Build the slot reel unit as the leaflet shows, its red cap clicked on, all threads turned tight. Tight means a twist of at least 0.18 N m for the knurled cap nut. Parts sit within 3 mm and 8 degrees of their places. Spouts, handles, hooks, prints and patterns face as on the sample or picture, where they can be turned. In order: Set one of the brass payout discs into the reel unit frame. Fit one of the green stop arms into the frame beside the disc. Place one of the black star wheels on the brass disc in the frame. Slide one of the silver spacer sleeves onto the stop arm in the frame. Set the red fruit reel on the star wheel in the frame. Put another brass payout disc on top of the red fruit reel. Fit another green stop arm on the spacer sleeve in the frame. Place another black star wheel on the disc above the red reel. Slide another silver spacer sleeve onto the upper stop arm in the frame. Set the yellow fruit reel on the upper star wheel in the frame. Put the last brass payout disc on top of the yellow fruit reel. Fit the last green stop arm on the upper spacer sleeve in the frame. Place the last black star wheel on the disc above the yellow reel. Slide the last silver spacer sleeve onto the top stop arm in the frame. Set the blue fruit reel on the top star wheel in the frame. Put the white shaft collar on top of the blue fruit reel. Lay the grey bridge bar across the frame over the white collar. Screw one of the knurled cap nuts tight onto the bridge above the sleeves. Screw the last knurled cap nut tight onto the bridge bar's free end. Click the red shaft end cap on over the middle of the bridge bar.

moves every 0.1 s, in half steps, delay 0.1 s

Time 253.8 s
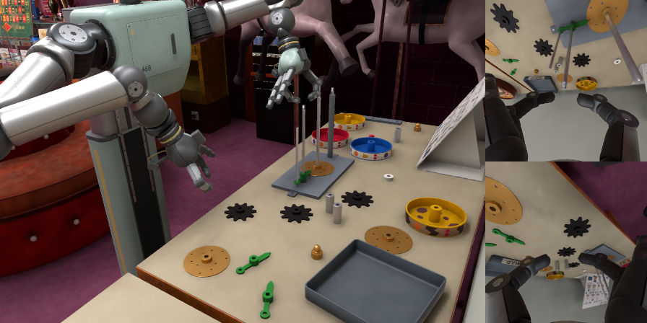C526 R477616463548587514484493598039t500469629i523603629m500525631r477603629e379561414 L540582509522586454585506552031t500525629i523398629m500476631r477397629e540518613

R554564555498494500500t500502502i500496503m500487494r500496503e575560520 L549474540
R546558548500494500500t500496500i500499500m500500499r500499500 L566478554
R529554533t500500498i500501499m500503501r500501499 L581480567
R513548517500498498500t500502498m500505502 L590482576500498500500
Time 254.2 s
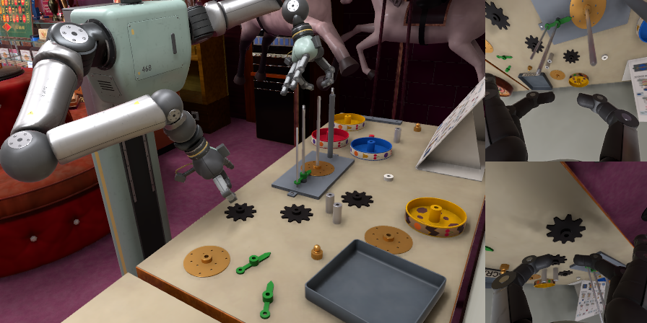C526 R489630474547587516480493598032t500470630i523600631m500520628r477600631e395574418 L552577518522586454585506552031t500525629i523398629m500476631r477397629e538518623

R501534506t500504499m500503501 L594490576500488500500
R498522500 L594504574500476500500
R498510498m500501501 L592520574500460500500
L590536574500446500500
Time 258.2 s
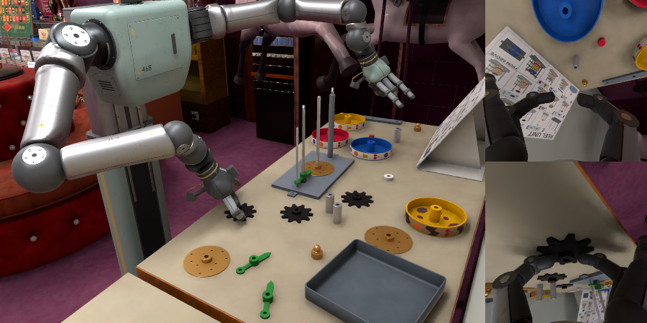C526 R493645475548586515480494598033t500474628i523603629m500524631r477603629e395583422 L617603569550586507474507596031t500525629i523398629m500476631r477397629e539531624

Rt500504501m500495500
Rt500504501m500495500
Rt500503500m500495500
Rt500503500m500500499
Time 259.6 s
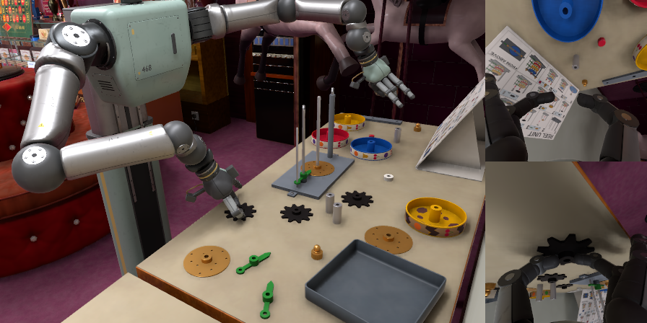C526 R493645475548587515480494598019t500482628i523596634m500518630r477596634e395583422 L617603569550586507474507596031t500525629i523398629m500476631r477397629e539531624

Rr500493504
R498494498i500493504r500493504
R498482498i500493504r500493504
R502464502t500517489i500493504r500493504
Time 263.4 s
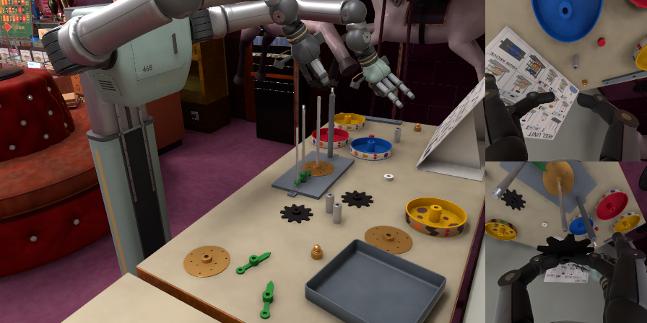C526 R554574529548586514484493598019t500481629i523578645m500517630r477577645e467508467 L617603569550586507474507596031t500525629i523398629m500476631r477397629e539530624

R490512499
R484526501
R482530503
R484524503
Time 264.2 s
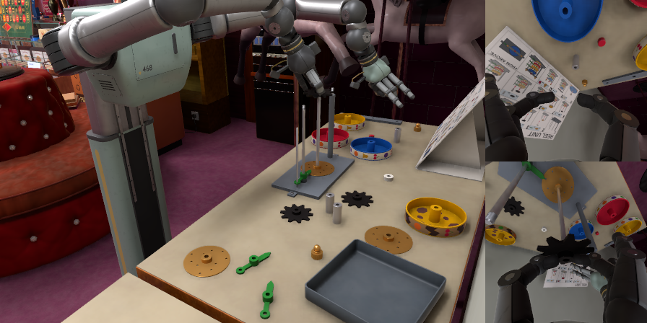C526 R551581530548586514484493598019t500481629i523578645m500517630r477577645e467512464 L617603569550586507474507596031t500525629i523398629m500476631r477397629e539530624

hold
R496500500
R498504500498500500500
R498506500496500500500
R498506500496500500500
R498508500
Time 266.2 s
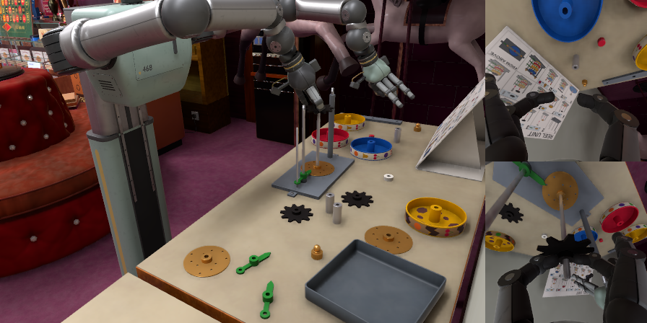C526 R552595530548587512484495599019t500481629i523578645m500517630r477577645e470520465 L617603570550586507474507596031t500525629i523398629m500476631r477397629e539530624

R496598500
R494598500
R494596500
R494596500
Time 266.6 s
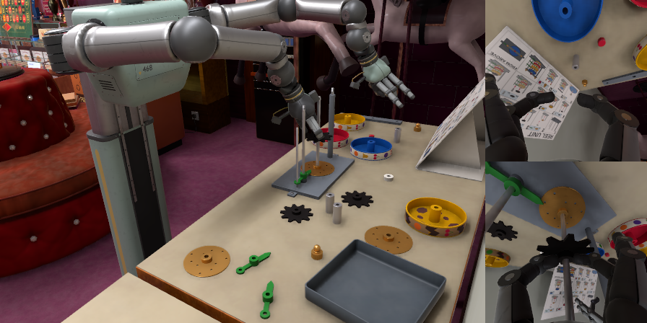C526 R552618530548587512484496599019t500481629i523578645m500517630r477577645e472533466 L617603569550586507474507596031t500525629i523398629m500476631r477397629e539530624

R496586500
R496566500
R494538500
R494520500
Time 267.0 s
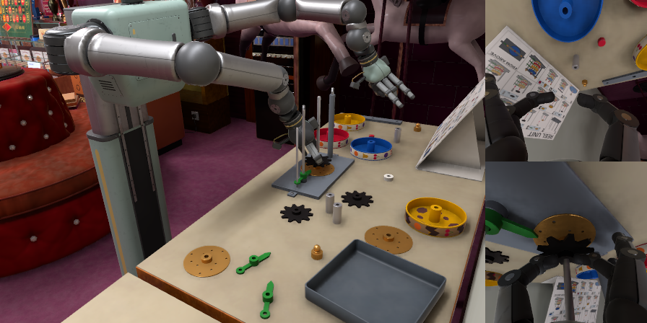C526 R552637530548587512484496599019t500481629i523578645m500517630r477577645e473545468 L617603569550586507474507596031t500525629i523398629m500476631r477397629e539530624

R496512500
hold
hold
hold
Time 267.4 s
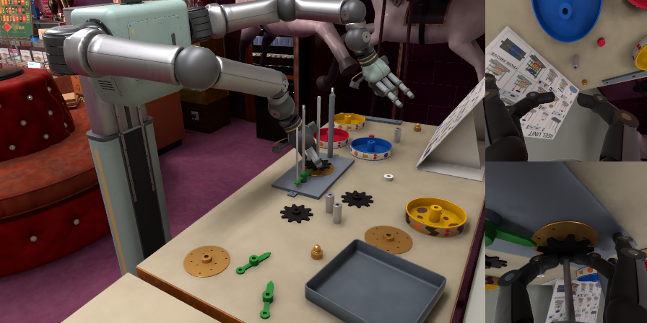C526 R552639530549586512484495599019t500481629i523579645m500518630r477577645e473547468 L617603569550586507474507596031t500525629i523398629m500476631r477397629e539530624

R494512500
R494516500
R498498500500500500500 L498498500
R496498500
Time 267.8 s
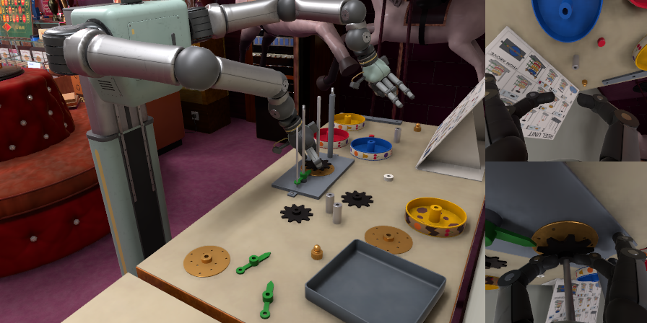C526 R552639530549586512484495599019t500481629i523579645m500518630r477577645e472547468 L617603569550586507474507596031t500525629i523398629m500476631r477397629e539530624

hold
hold
hold
hold
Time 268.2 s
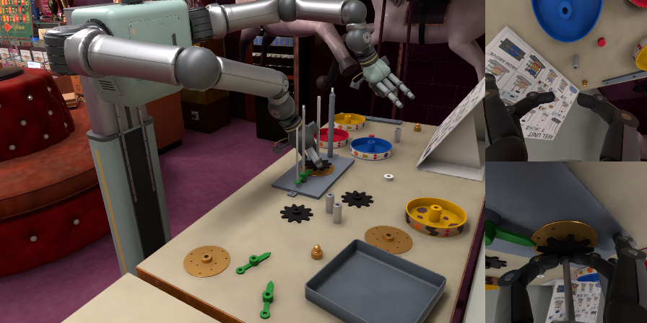C526 R552639530549586513484495599019t500481629i523578645m500517630r477577645e472547468 L617603570550586507474507596031t500525629i523398629m500476631r477397629e539530624

hold
R496502500498500502500
R496506498
R496512498
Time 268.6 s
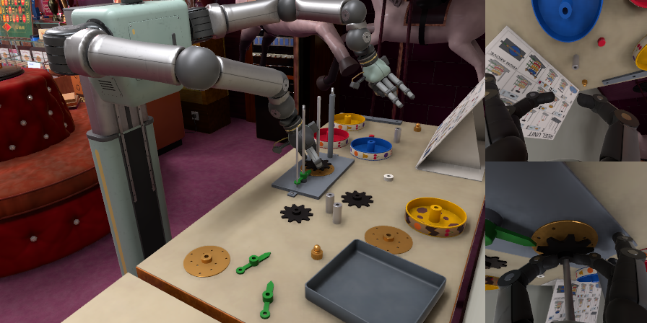C526 R552639530548587512484495599019t500481629i523579645m500517630r477577645e473547468 L617603569550586507474507596031t500525629i523398629m500476631r477397629e539530624

R496498500500500500500
hold
R498498500
hold
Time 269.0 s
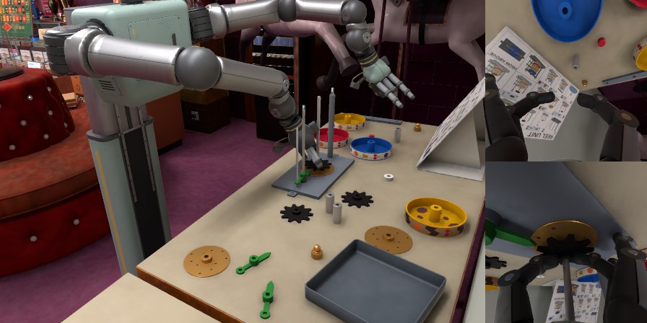C526 R552639530548587512484495599019t500481629i523578645m500517630r477577645e473547468 L618603569550587507474507596031t500525629i523398629m500476631r477397629e539530624

hold
hold
R496498498t500513493m500480488 L504508504t500501500m500499500
Rt500504498m500493497 L509520509
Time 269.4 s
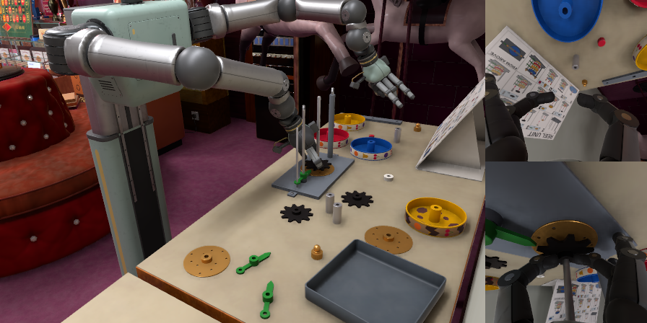C526 R552639530548587512484495599019t500481629i523579645m500517630r477577645e473547468 L618603570550586507474507596031t500525629i523398629m500476631r477397629e539530624

Rt500499500m500500501 L517534513
Rm500501500 L523546518
Rt500499500 L530558525
Rt500498500m500501500 L534568527
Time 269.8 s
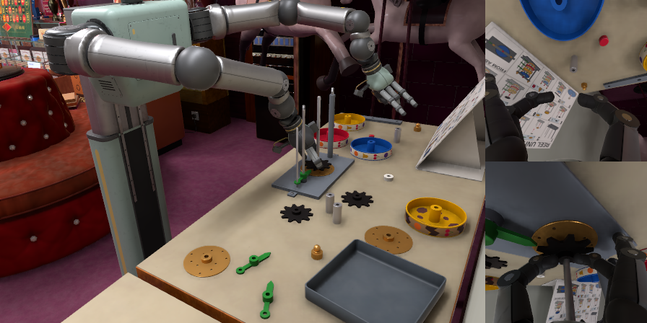C526 R552639530548587512484495599021t500480629i523579645m500518631r477577645e473547468 L622613573549587507474507596033t500526629i523398629m500475631r477397629e540533623

R496486500t500496500m500504500 L532570525
R494472500t500493500i500508495m500508500r500509495 L524562520500500498500
R480466496i500514492m500506500r500514492 L513548511
R460468495t500496500i500517489r500514492 L504538504
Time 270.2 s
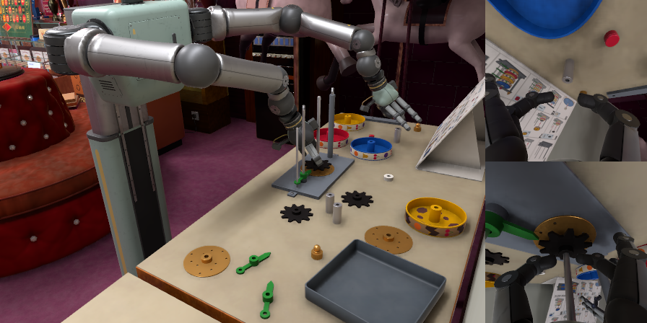C526 R551635530548587512484495599030t500476629i523582643m500523631r477581643e472546467 L629628578549587507473507596033t500526629i523398629m500475631r477397629e541540621

R439470487i500513491r500516490 L498528502
R423472480i500511492r500512492 L496516500e505504482
R415476465500498500500r500509493e469478439 L496506500e503500486
R407476438498498500500i500505496e458472422
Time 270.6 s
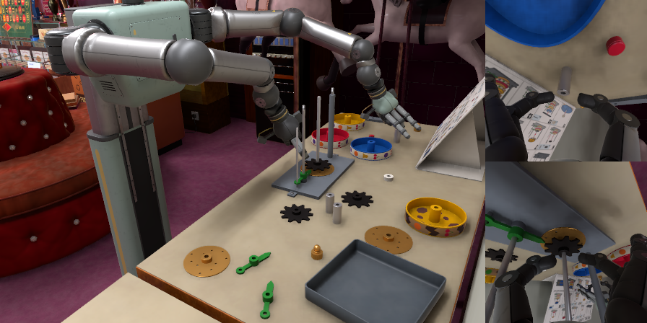C526 R538630528548587512483496598031t500476629i523599632m500525631r477599632e469542459 L630634579550587507473507596033t500526629i523398629m500475631r477397629e541542619

R415472437502488500500i500502498e445474417
R423474431502478502500
R438472427502466502500i500501499r500501499
R446470419502454502500
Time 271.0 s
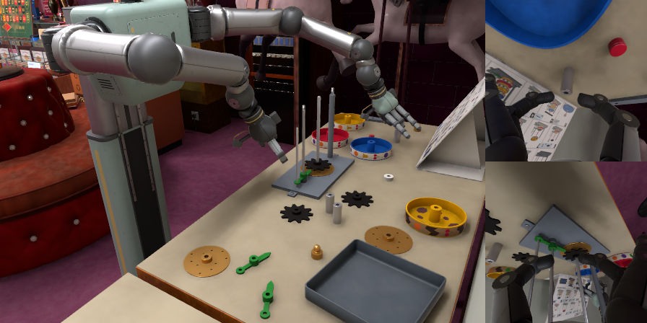C526 R520623512546587518471495595034t500473629i523602630m500525631r477602630e457536440 L630633578550586507474507596033t500526629i523398629m500475631r477397629e541542618

R457468412502446502500
R462466405502440502500
R466466405504438500500e423468460
R468466407504440500500e444466477
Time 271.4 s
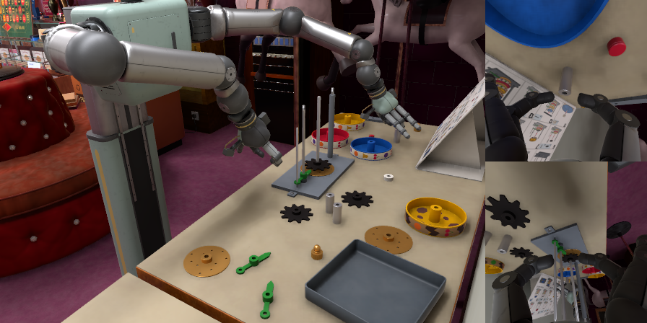C526 R511616493534587536434494575034t500473629i523602629m500525631r477602629e435531422 L630634578550586507474507596033t500526629i523398629m500475631r477397629e541542619

R470466407502440502500
R470466407500438502500
R469466409500438502500
R469468417502442502500
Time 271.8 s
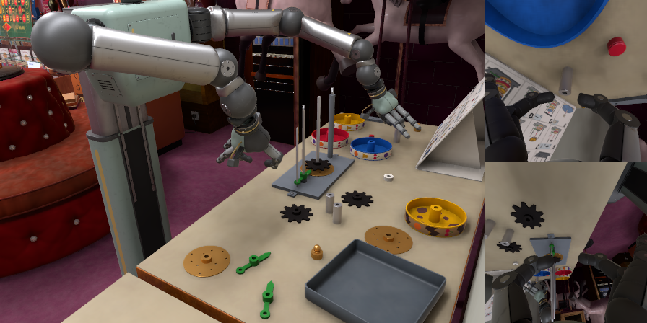C526 R505609473513587548408493537034t500473629i523602629m500525631r477602629e425523418 L630634578550586507474507596033t500526629i523398629m500475631r477397629e541542619

R474474430502452500500
R481480444500462500500
R483484458498472502500
R488490475498482502500
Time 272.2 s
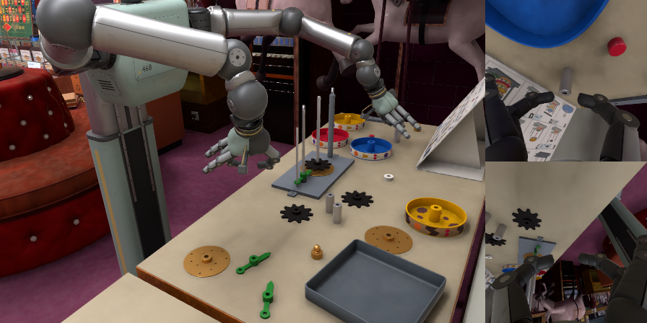C526 R500604458496586550400493505034t500473629i523602629m500525631r477602629e428514421 L630634578550586507474507596033t500526629i523398629m500475631r477397629e541542619

R493494489500490500500
hold
hold
R498500500
hold
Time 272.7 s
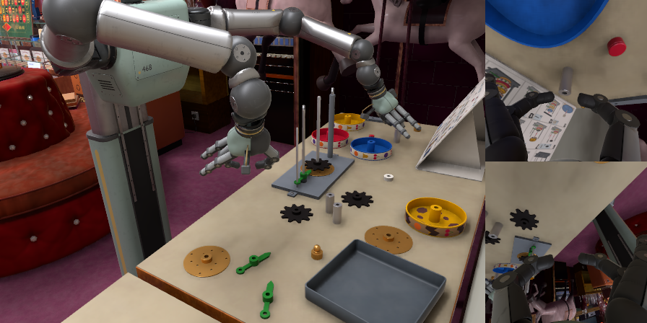C526 R499603456493586550400493498034t500473629i523602629m500525631r477602629e430512423 L630634578550586507474507596033t500526629i523398629m500475631r477397629e541542619

hold
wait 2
L502510498502498500500
L508524499
L508534499
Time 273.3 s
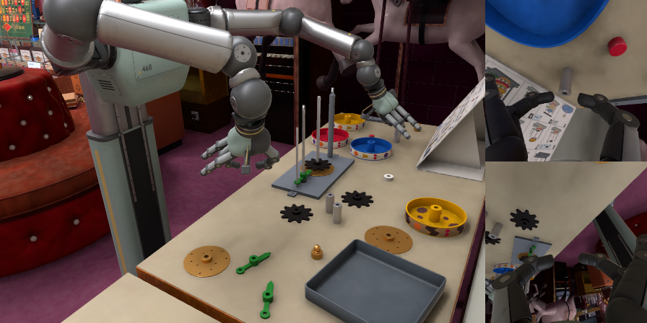C526 R499603456493586550400492498034t500473629i523602629m500525631r477602629e430512423 L630635578550586508473507596033t500526629i523398629m500475631r477397629e541543618

L508536499
L504528500
L498520500
L496510500
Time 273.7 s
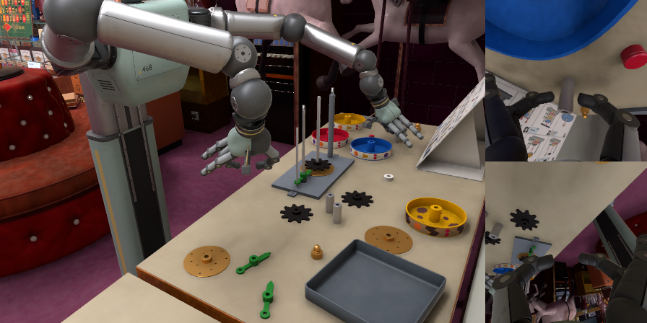C526 R499603456493586550400492498034t500473629i523602629m500525631r477602629e430512423 L633643578549587508473506596033t500526629i523398629m500475631r477397629e542547613

hold
hold
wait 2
L498496502t500496500m500504500
L500494500t500495500m500505500
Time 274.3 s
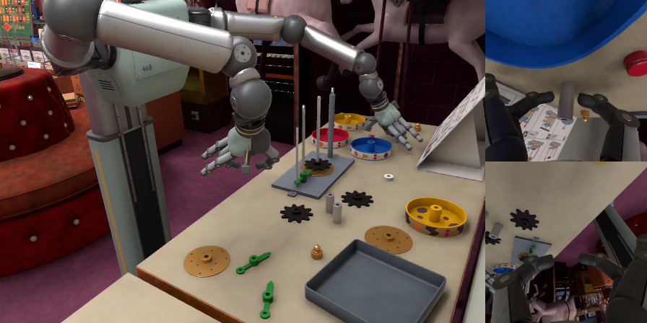C526 R499603456493586550400492498034t500473629i523602629m500525631r477602629e430512423 L633644578550586508473507596033t500526629i523398629m500475631r477397629e542548613

L500494500m500505500
Lt500497500m500505500
Lt500498500m500505500
Lt500498500m500505500
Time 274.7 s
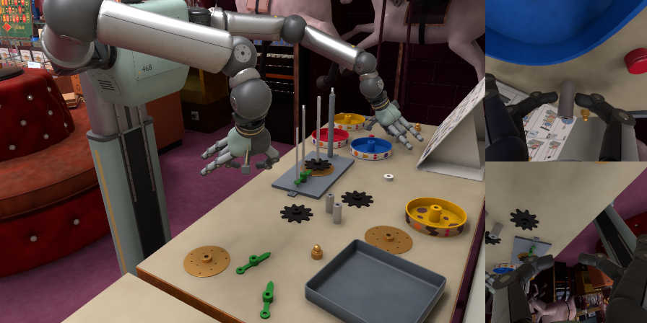C526 R499603456493586550400492498034t500473629i523602629m500525631r477602629e430512423 L633644578550586508473507596022t500521629i523398629m500481631r477397629e542548613

Lt500497500m500505500
Lt500496500m500505500
Lt500500499m500501499
Lt500494496i500503502m500511493r500502502
Lt500488492i500506505m500521485r500505504
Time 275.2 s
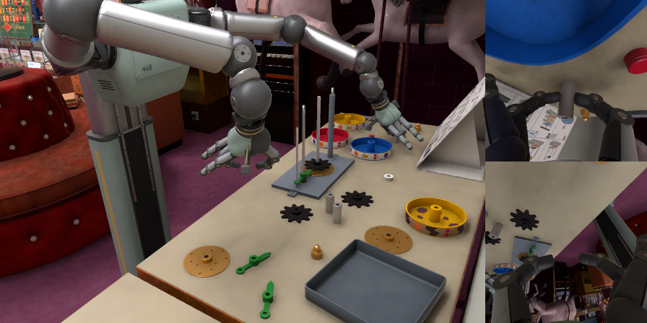C526 R499603456493586550400492498034t500473629i523602629m500525631r477602629e430512423 L633644578550586508473507596017t500519629i523398629m500485631r477397629e542548613

Lt500483489i500506505m500526480r500506505
Lt500484490i500506505m500525483r500506505
Lt500482490i500506505m500526482r500506505
Li500507505r500506505
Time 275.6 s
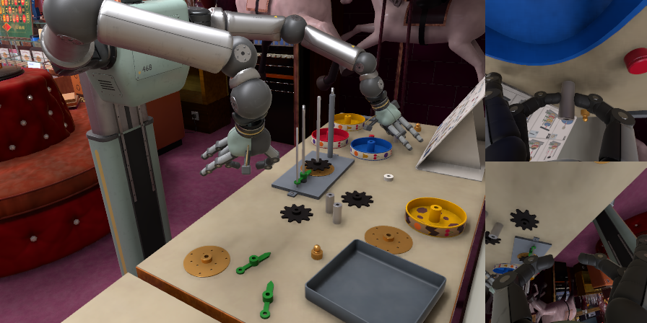C526 R499603456493586550400492498034t500473629i523602629m500525631r477602629e430512423 L633644578550586508473507596014t500519628i523404634m500487629r477403634e542548613

Li500507504r500507505
L496484500i500507504m500527481
L496470500i500507504
L491454493i500507504r500503502
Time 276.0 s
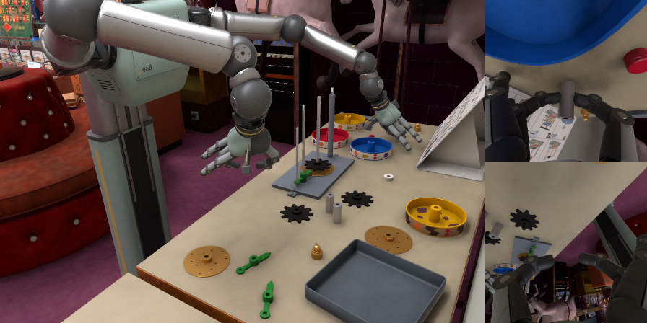C526 R499603456493586550400492498034t500473629i523602629m500525631r477602629e430512423 L633643578550586508473506596014t500518628i523412640m500486630r477410639e542547613

L483444485t500483489i500507504
L469436463
L452438448i500504502
L445436435
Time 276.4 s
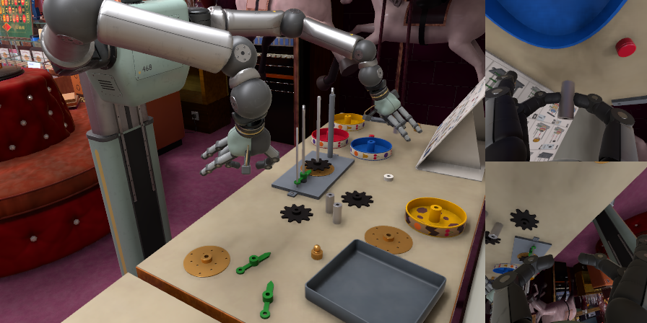C526 R499603456493586550400492498034t500473629i523602629m500525631r477602629e430512423 L630632574550586508473507596014t500518628i523419644m500487630r477413641e542542616

L443438433e508472477
L442434429e507466468
L441434433
L441434433
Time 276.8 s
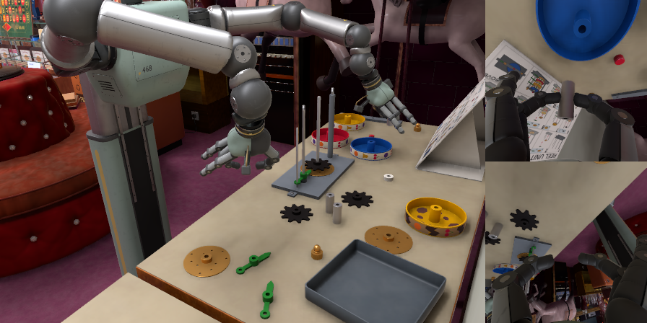C526 R499604456493586550400492498034t500473629i523602629m500525631r477602629e430512424 L618618560550586508473507596014t500518628i523421645m500487630r477413641e542536614

L441438433e506460450
L442436431e503438440
L442434431500500502500e497426436
L439438433500502502500e489420439
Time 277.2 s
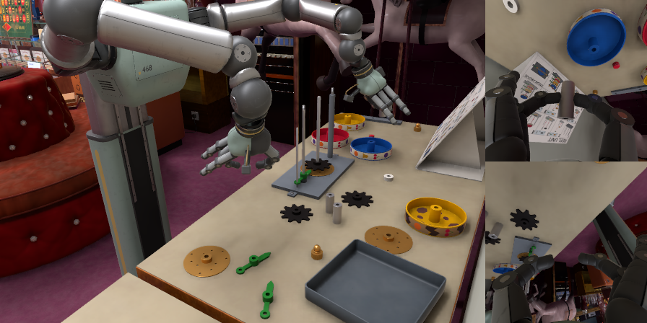C526 R499603456493586550400492498034t500473629i523602629m500525631r477602629e430512423 L606604545550586508473507596014t500518628i523422645m500487630r477413641e543526605

L437438435500506500500e483418440
L435442442500512500500e478424456
L426444446500522502500e474430472
L416450451500536502500e476442496
